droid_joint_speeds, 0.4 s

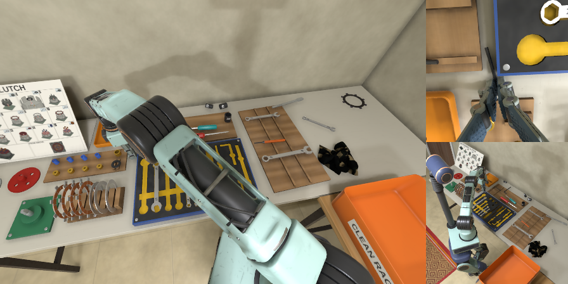R joints -67 67 -4 51 4 62 114, 308 611 21, 0 0 -100, -77 -64 -1, 4. Torso joints 352. Base. Camera -9 157 681, 58 18 -80, 30 -96 0

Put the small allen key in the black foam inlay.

[0.00, -0.18, -0.01, 0.04, -0.01, 0.15, -0.03, 1.00, 0.000, 0.000, 0.000, 0.000]
